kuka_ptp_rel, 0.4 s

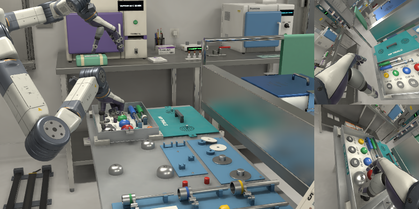R joints 16 44 -30 128 40 -75 16, 444 -160 50, 0 0 -100, 83 56 0, 39, tips 15 10 125, 15 83 125, 6 44 71, -10 40 61, -22 40 55. L joints 98 27 -80 112 65 -96 82, 520 32 293, 0 0 -100, -100 0 0, 96, tips 15 12 123, 21 -106 124, 4 -106 125, -13 -107 122, -28 -104 102. Torso joints 731. Base. Camera -30 -1433 526, 45 85 -29, 88 -47 -1

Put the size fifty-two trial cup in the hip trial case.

R: PTP_REL {A1 -3.69, A2 6.71, A3 9.98, A4 3.52, A5 0.90, A6 -3.43, A7 10.39}
R: GRIP(40.2)
R: SET_middle({middle_x 0.0, middle_y -0.4, middle_z 0.9})
R: SET_ring({ring_x 0.1, ring_y 0.0, ring_z 2.4})
R: SET_little({little_x 0.5, little_y -0.8, little_z 1.4})
L: PTP_REL {A1 -0.03, A2 0.11, A3 0.02, A4 0.00, A5 0.01, A6 0.06, A7 -0.08}
